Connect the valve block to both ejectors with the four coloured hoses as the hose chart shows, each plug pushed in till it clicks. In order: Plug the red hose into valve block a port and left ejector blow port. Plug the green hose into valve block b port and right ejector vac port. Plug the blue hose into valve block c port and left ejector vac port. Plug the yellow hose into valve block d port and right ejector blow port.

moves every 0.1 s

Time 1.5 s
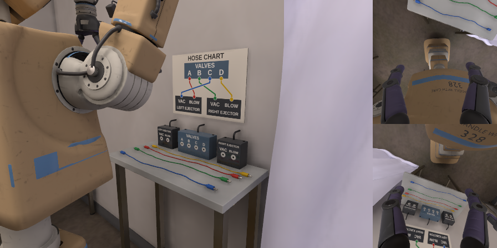C512 R469493399499600500407500538126t500426646i500574647e501433354 L427489432500600500593500463126t500575646i500426647e376434405

R498499499 L498499499
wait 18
R499497499 L498497499e498498501
R499493499e499494501 L498493499e494491502
R498487499e499488501 L498487499e491484502
R497481499e499482501 L498481499e491479501
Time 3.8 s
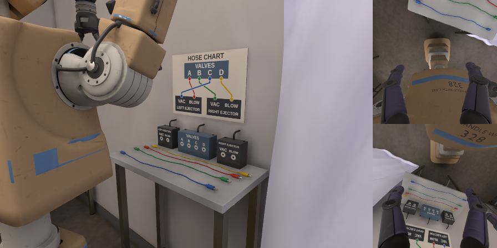C512 R470491399499600500407500538126t500426646i500574647e500430354 L427487432500600500593500463126t500575646i500426647e374431405

R498475499e496478500 L498475500e493476499
R499471500e492476497 L499472499e496477497
R499474500e494477498 L499474499e497478498
R498477499e498478500 L498476499e497477500
R498479499e500479501 L498478500e496478502
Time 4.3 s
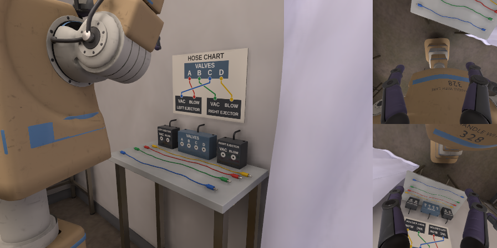C512 R469479399499600500407500538126t500426646i500574647e498418353 L427475431500600500593500463126t500575646i500426647e371419403

R498477499e499478501 L498477500e497477501
R498479499e501480502 L498480499e498478502
R498479499e501480502 L498479499e498478502
R499478499e500479501 L499477499e498478501
R499478499e499479500 L499477499e498479500
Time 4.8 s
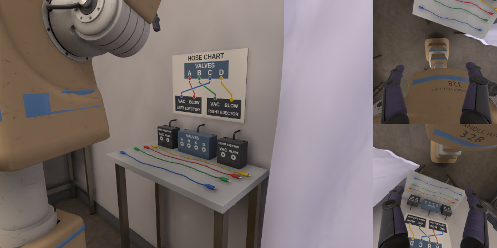C512 R469467399500600500407500538126t500426646i500574647e498407353 L427462432500600500593500463126t500575646i500426647e370407403

R498477499e499479500 L498478499e499479501
R498478499e500479502 L498479499e499479502
R498479500e501479502 L498479499e498478502
R499478500e501478502 L498478499e498477501
R499477499e500478501 L498477499e498477501
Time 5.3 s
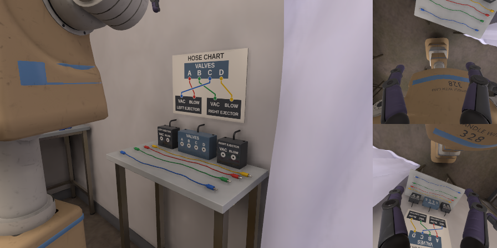C512 R469455399499600500407500538126t500426646i500574647e498396353 L427451432500600500593500463126t500575646i500426647e368395403

R498479499e502479502 L499479499e498478501
R498483499e506481504 L498482499e497478503
R498489499e505488504 L498489500e498485503
hold
hold
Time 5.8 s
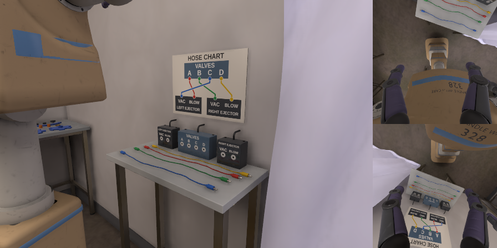C512 R469449399500600500407500538126t500426646i500574647e500388354 L427445432500600500593500463126t500575646i500426647e367387404

hold
hold
hold
R502508509500498501500t500508500i500492500e506503505 L500508510497496498500t500498500i500501500
R507518520501495503500t500512500i500488500 L501520523493490495500t500493503i500511504
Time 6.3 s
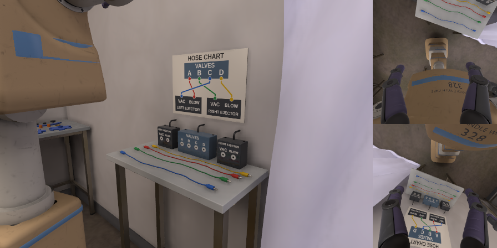C512 R470450400499600500407499537126t500427646i500572647e501389354 L427446433501600499593499464126t500574646i500426647e367387406

R511532534502492506500t500511500i500489500 L503535539489484492500t500497500i500503500
R512541542504491508500t500509499i500490499 L503546549487479490500t500493502i500512503
R510547543505491509500t500506500i500489500 L502553552486476489500t500501498i500498498
R508550540507492510500t500505500i500489500 L500557550487474488500t500494501i500509502
R506550536509494510500t500506500i500488500e530535521 L498557545489473488500t500503499i500494498
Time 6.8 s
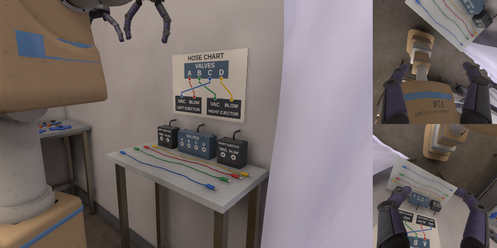C512 R475472421485599504404484522094t500442646i500554647e516402369 L430470457522596480598479503117t500568647i500434648e360400439

R505551533511497509500t500507500i500489498e528536518 L498559543490472488500t500503499
R504551531511498509500t500508500i500489493e525538517 L498559541491471488500
R504552531512500509500t500508500i500488487e524540515 L499558539492470488500
R505553530513502508500t500508498i500488486 L498559537493469488500
R504552527513503507500t500508495i500489490 L497557535495469488500
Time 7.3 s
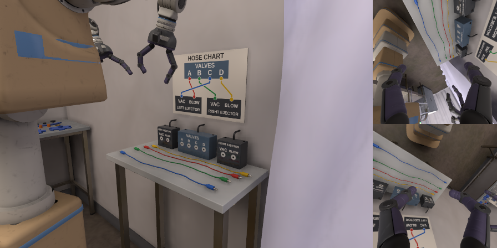C512 R478500439469593521407466515063t500454646i500534635e528421378 L430502479551585483576466555125t500571646i500430647e346425460

R504552525514505506500t500508492i500489495 L496556532495468489500e478549517
R504551523514507505500t500509489i500490498 L495553528496467489500e482547512
R505550520514508503500t500511489i500488500 L495550523497467490500e484545508
R506549518514510502500t500509492i500495500 L494547520497467490500
R506549517515512501500t500507496i500495500 L496545516497467490500
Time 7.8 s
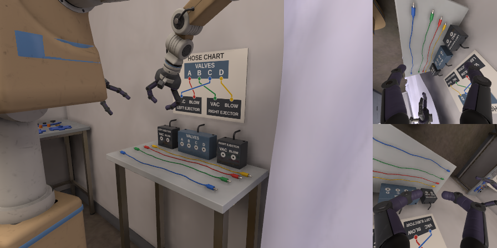C512 R480527452466583544412455517033t500469632i500519631e535444382 L428531494567574511526463589125t500571646i500429647e336450466

R506546515514513500500t500505499i500497500e502543504 L499539511497468490500
R507545512513515498500t500505500 L501537505496467490500
R508542510513517497500t500507500 L501533500496467490500
R508538507511518496500t500507500 L500529496496467490500
R508536504510520495500 L499526493496467491500e514537493
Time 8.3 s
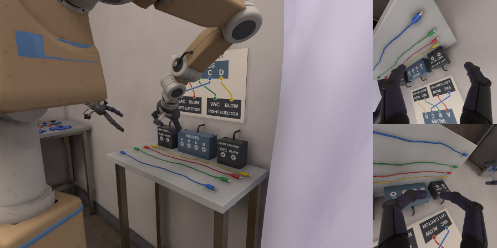C512 R484550459484572567417454530021t500479631i500517631e534466384 L428550498562565544467471590125t500571646i500429647e337471465

R508532501508521494500t500504500 L496522490495466491500e517533492
R507528498507522493500t500500499i500498499 L494520487494465491500
R506523495505523492500t500502498i500494497 L490518484493464490500
R505518491504524493500t500500499i500498499 L487516482491463490500
R505513486503524494500t500502501i500502501 L484513481489465490500
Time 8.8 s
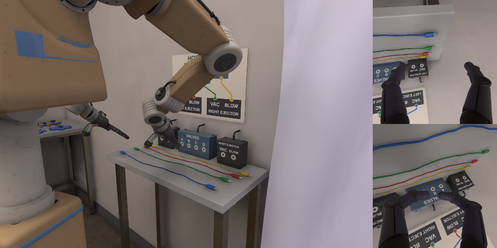C512 R488563459516566574426458553015t500482629i500514629e524484388 L423561493540564566421487560125t500571646i500429647e343490459

R505510481501525495500t500501501 L482513480488465489500
R506507477498524498500 L481511482487468490500
R509506476495524500500 L479511482486469490500
R512506477494522502500 L477509483486470491500
R512507478493521503500 L476508483486470491500
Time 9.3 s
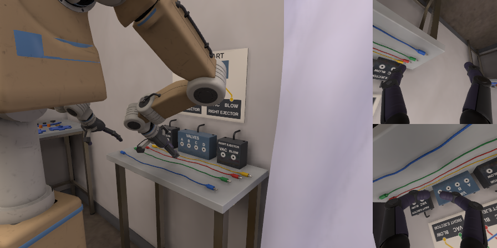C512 R493568449547567557453464581017t500483630i500516631e516503379 L413568483512576564401513504125t500571646i500429647e339510443

R511507480493519504500 L474507483486470492500
R509508480492519506500 L472507482486468492500
R507507481491519507500 L468505481485467492500
R504507482491519508500 L465503479485467493500
R500507482490518510500 L461502477484467494500
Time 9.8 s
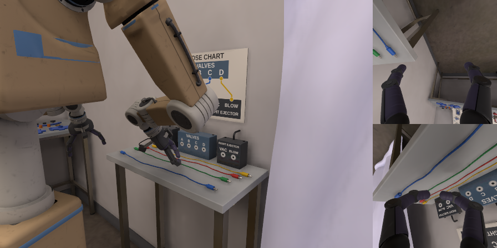C512 R498574437554581525492476597017t500483630i500517631e507516368 L396573471493592539422519441125t500571646i500429647e338524420

R497507482489519511500 L460500475483466494500
R496506482489517511500 L461498474484468495500
R497505483490515511500 L465497475487471496500
R497504485492512510500 L472496479490477497500
R497503489494508507500 L480496484492483498500
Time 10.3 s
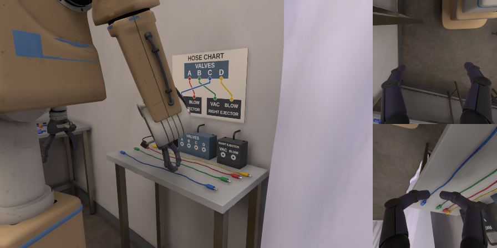C512 R497578427538592494523496597017t500483630i500517631e493523365 L376573458490599507466504406125t500571646i500429647e339528402

R498501494497504504500 L490497492496491499500
R500500497
hold
R500499499500500499500 L500499500500500501500
hold
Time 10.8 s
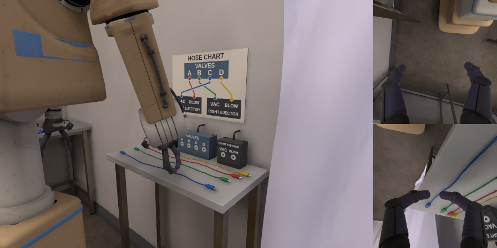C512 R496579425535593490527500596017t500483630i500517631e492523365 L374573456491600503473500404125t500571646i500429647e340528400

hold
R500498499 L500498499
hold
B502500498
B507500491
B515501481
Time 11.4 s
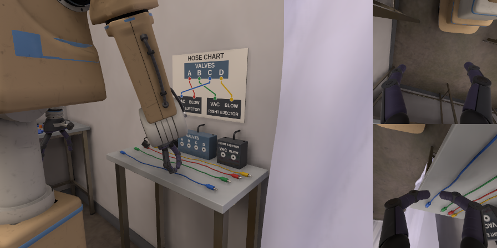C512 R497578425535593490527500596017t500483630i500517631e492523365 L375573457490599503472500404125t500571646i500429647e340528402

B523501471
B530501463
B536501455
B542501448
B546501444
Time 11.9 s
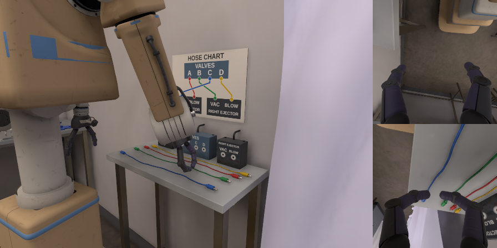C512 R509578427534593486539500592017t500483630i500517631e498523369 L392573473491600504461500408125t500571646i500429647e353528427

B546501444
B546501443
B545501444
B543501448
B537501454
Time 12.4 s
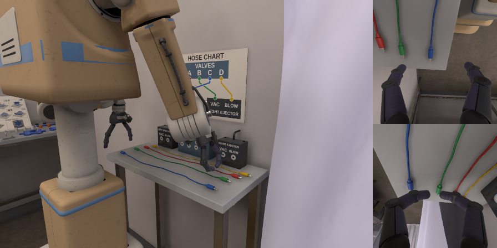C512 R530579427530593479557500582017t500483630i500517631e507523372 L424573496492599506443500418125t500571646i500429647e376528458

B531501461
B524501470
B517501479
B509500490
hold
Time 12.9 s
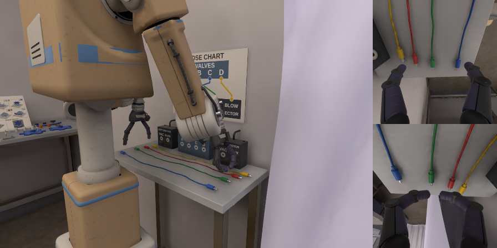C512 R542579425527593476566500575017t500483630i500517631e511523372 L445573506492599507434500425125t500571646i500429647e389528471

hold
hold
hold
L503508503496500504500
L505516504492501507500
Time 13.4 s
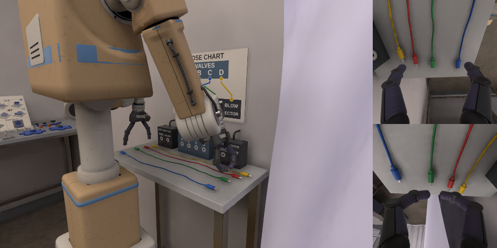C512 R542579425527593476566500575017t500483630i500517631e511523373 L445574506490599505434497425125t500571646i500429647e392528472

L503516502494501505500
L500512499
L498509499
L499508499
L498505498
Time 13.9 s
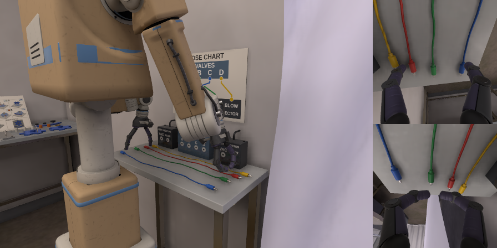C512 R542579425527593476566500575017t500483630i500517631e511523373 L445581507486599499434490426125t500571646i500429647e396528472

L498503497t500496500i500504500
L496501495
L495499495t500494500i500504500
L498493498i500504500
L503488503t500491500i500510500
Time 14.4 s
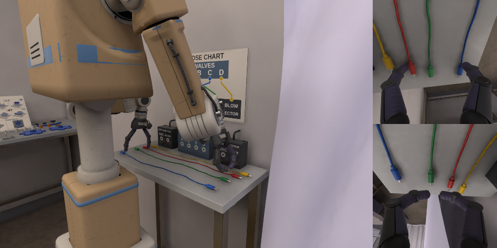C512 R542579425527593476566500575017t500483630i500517631e511523373 L444582505486599499434490426114t500565646i500434647e394528471

L505489506501500500500t500498501i500506501
L504493506502500500500t500489502i500519502
L503496506503500501500t500495500i500503500
L503498505503500500500t500493499i500506499
L503499505503500500500t500495498i500499498
